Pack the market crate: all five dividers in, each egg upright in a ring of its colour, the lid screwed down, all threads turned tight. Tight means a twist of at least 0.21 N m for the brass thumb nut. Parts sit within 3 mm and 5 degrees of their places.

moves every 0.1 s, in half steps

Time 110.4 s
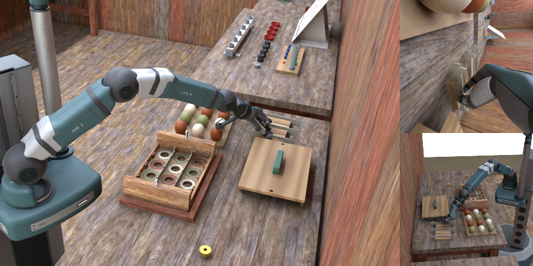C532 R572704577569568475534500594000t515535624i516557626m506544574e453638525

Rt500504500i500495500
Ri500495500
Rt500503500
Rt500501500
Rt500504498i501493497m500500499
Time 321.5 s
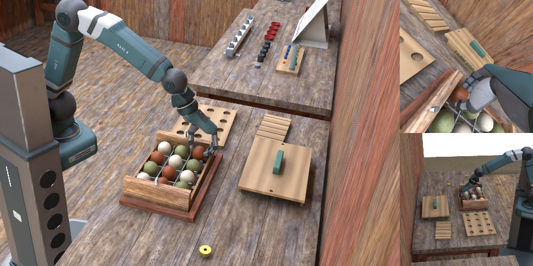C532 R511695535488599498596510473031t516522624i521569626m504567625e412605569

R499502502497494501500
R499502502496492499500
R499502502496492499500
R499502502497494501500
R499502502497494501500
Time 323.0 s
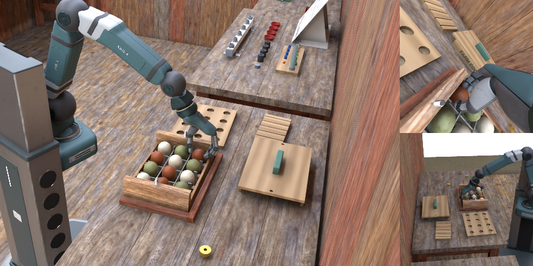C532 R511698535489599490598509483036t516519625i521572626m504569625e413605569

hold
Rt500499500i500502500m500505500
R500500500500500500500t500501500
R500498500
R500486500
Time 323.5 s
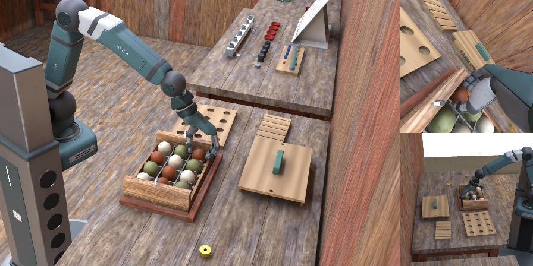C532 R511697535489599490598509483041t516518625i521574626m504575625e413605569

R500470500
R497454498500502500500
R493446493501506498500t499500500i500501500m500501500
R482460481503514495500
R471480468506524492500
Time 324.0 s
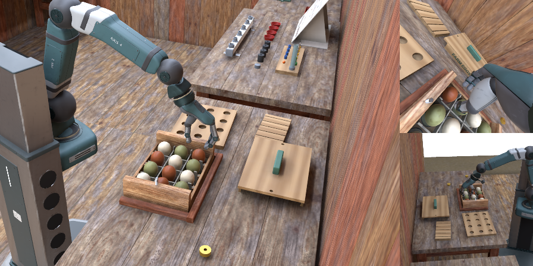C532 R508687533491599493597507476042t515518625i521575626m504576625e407604571

R460494459508530488500
R455500456508534488500
R453500452509534487500
R451500451509534487500
R451500451507534486500
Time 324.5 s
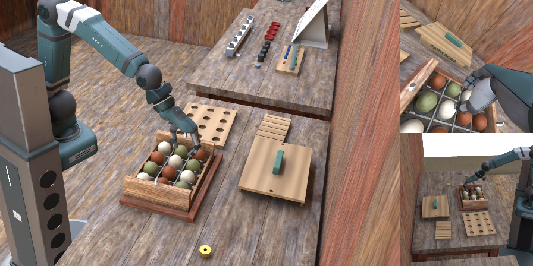C532 R497687522502600502585499447042t515518625i521575626m504576625e399602573

R453500452507534486500
R457502457506530487500
R461504462505526489500
R473512472504518493500
R485518483502510497500
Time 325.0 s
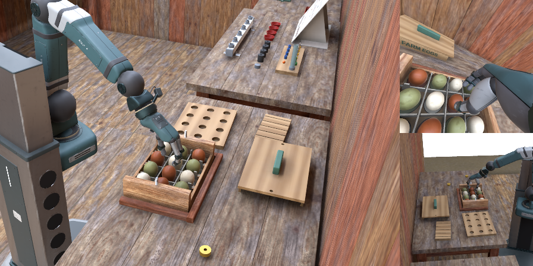C532 R488688513513599505570495429042t515518625i521575626m504576625e393602575

R494516491
hold
hold
hold
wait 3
R500516500
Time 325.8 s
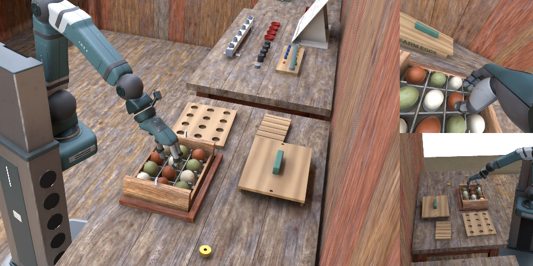C532 R488690512513599505570494428042t515518625i521575626m504576625e394602575

R501530498
R501532498
R498528499
R498524499
R499520497
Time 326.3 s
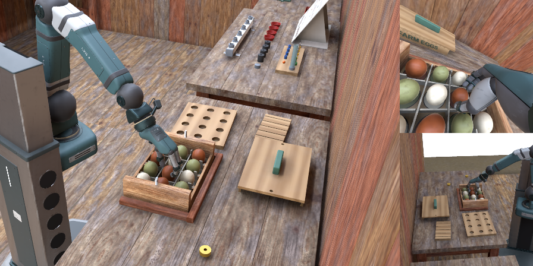C532 R488698512513599505570494428042t515518625i521575626m504576625e397602573

R501514498
hold
hold
Rt500506500i500494500m500495500
hold
Rt500506500i500494500m500495500
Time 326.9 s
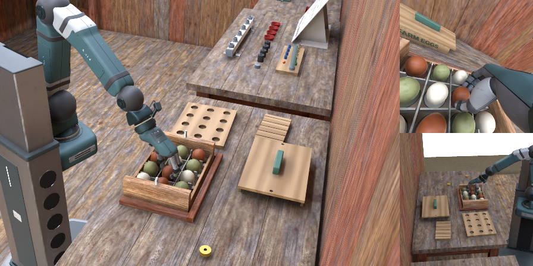C532 R488699512513599505570494428036t515521625i521572626m504572625e398602572

Rt500500499i500499500m500495500
Rt500504499i500496499m500499500
Rt501510498i500493498m500499499
Rt501513498i499492498m500498499
Rt501510499i499494499
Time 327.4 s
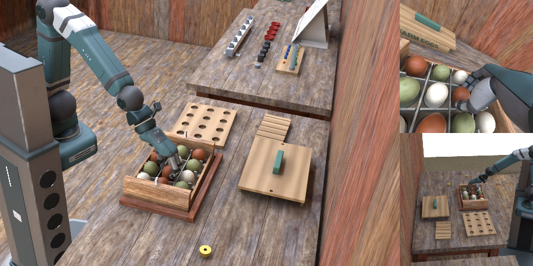C532 R488699512513599505570494428034t515522624i521570625m504571625e398602572

R500498500
R500488500501502498500
R498476499t501509498i500493498
R498480499503504499500
R499492497506508499500
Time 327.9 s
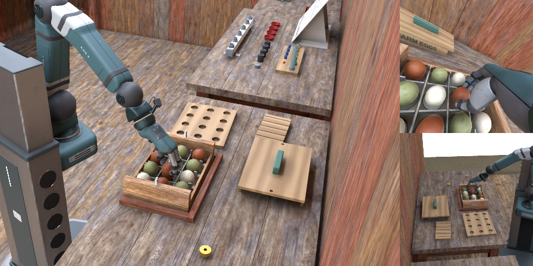C532 R488695512514599506568495427034t515522625i521570625m504571625e397602573

R501498496508510498500t501511498i500492499
R499500497508508498500t501512498m501497499
R498500499506508499500t501513497i499491498
R498500499506506499500i499490498m500496499
R498500499503504499500
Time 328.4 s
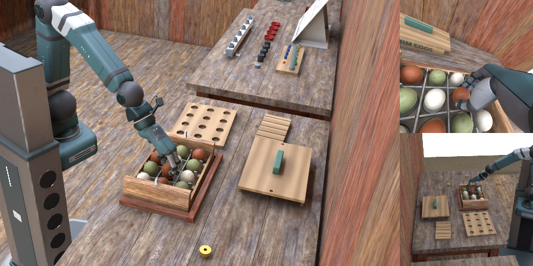C532 R488695511516598511563498422033t515522624i521570626m504571625e397602573

hold
R500500500
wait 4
R500506500497498501500
R502512501496496499500
R501514503
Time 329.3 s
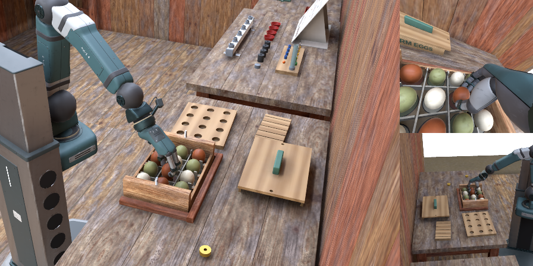C532 R488697511516598510563497423033t515522624i521570626m504571625e397602572

R501512503
R500506500
R500504500t501510498i499493498
Rt500503500i500498500m500499500
R500500500t500499500i500501500m500501500
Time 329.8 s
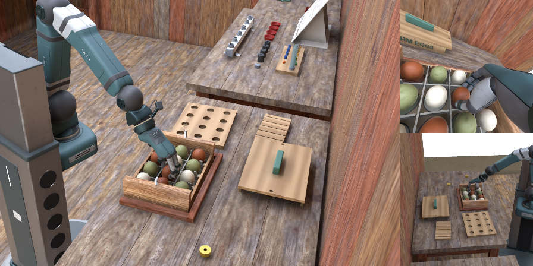C532 R488698511516598510563497423034t515522624i521570626m504571625e398602572

Rt500497500i500503500m500503500
Rm500503500
Ri500502500
R500498500i500503500
R500488500i500501500
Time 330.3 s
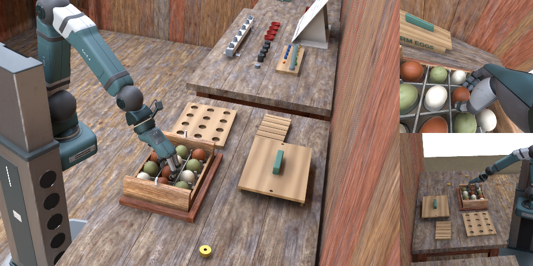C532 R488698511516598510563497423040t515519624i521574626m504574625e398602572

R500474500t500501500
R500458500
R500448500499498502500
R502438497499498504500
R503436492502496508500
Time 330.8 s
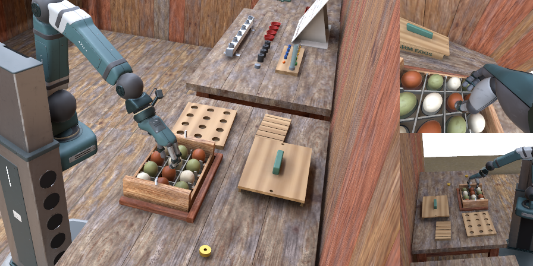C532 R488687511515598509564498423039t515520624i521575626m504574625e394602575

R505450482503494514500
R504466472503490521500
R506478466505488525500
R505482463507486529500
R507486464507484526500
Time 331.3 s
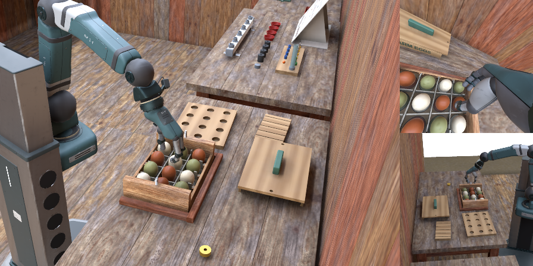C532 R488678504495599514570514430039t515520624i521574626m504574626e401603569

R505488467506486523500
R504490476506490516500
R501494484503494509500
R500498493
hold
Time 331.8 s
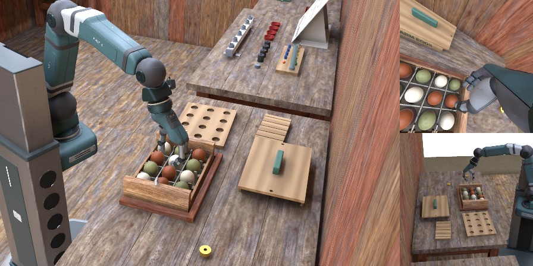C532 R489675499481597517573526437039t515520624i521574626m504574626e408605562

hold
hold
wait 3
R502488508498500499500
R501478520497500493500t500498500i500501500m501501500
R503482545494504484500
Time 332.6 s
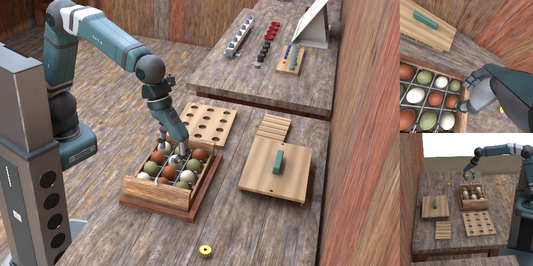C532 R489673500483597516574523437040t515520624i521575626m504574626e407604564

R505494568492506476500
R506498585491504470500
R506504588492504466500
R505524580495504468500
R506546564498502474500
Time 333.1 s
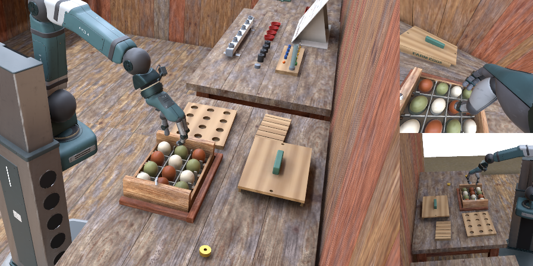C532 R491674520510599509574499433042t515518624i521575626m504575626e390602578

R506562542500500486500
R503568524500500493500
R503556509
R502540504
R501520503500500500500
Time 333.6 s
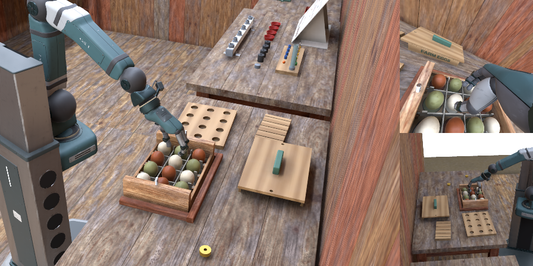C532 R492689526518598509574493433042t515518624i521575626m504575626e390602578

hold
hold
hold
hold
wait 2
R499516497
